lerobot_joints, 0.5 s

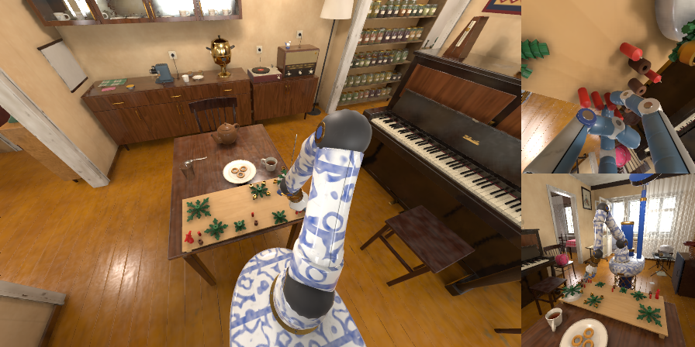R joints 35 31 19 135 -88 31 144, 378 -203 58, 7 -42 -91, 14 -89 42, 20, tips 0 29 102, 12 5 147, -11 5 147. Torso joints 514. Base. Head -18 47. Camera 16 126 778, 65 -21 -73, -31 -95 0
{"j1.pos": 35.0, "j2.pos": 31.0, "j3.pos": 18.7, "j4.pos": 135.4, "j5.pos": -87.5, "j6.pos": 31.3, "j7.pos": 144.4, "grip.pos": 14, "thumb_x.pos": 0.0, "thumb_y.pos": 28.9, "thumb_z.pos": 102.1, "index_x.pos": 12.0, "index_y.pos": 4.9, "index_z.pos": 147.0, "middle_x.pos": -10.7, "middle_y.pos": 5.1, "middle_z.pos": 147.2, "t1.pos": 513.5, "forward.pos": 0.0, "left.pos": 0.0, "turn_left.pos": 0.0, "pan.pos": -17.9, "tilt.pos": 47.0}

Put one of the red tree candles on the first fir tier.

{"j1.pos": 35.4, "j2.pos": 25.5, "j3.pos": 23.6, "j4.pos": 131.2, "j5.pos": -70.1, "j6.pos": 34.8, "j7.pos": 128.0, "grip.pos": 3, "thumb_x.pos": 0.0, "thumb_y.pos": 28.8, "thumb_z.pos": 102.1, "index_x.pos": -0.7, "index_y.pos": 3.0, "index_z.pos": 141.1, "middle_x.pos": 0.1, "middle_y.pos": 3.0, "middle_z.pos": 142.5, "t1.pos": 513.5, "forward.pos": 0.1, "left.pos": 0.0, "turn_left.pos": 0.0, "pan.pos": -18.0, "tilt.pos": 46.9}
